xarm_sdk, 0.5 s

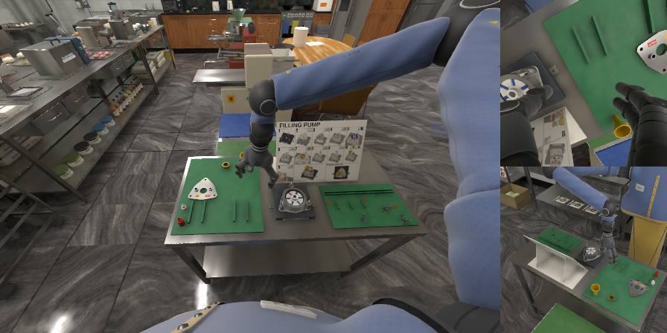R 606 -45 142, 5 5 -100, 49 87 6, 111, tips 0 -67 177, 15 66 178, -15 67 178. Base. Camera 137 -8 721, 68 -2 -73, -3 -100 0
arm.set_servo_cartesian([606.0, -45.0, 142.2, 176.4, 1.2, 150.4])
arm.set_gripper_position(620)
arm.move_thumb(0.0, -67.5, 176.7)
arm.move_index(15.2, 65.8, 178.3)
arm.move_middle(-15.2, 66.6, 178.4)
base.move(0.0, 0.0, 0.0)

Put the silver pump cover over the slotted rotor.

arm.set_servo_cartesian([623.4, 80.6, 130.1, 178.8, 1.3, 181.4])
arm.set_gripper_position(621)
arm.move_thumb(0.0, -67.6, 177.1)
arm.move_index(15.2, 66.4, 178.4)
arm.move_middle(-15.2, 67.0, 178.3)
base.move(0.1, 0.2, 0.0)
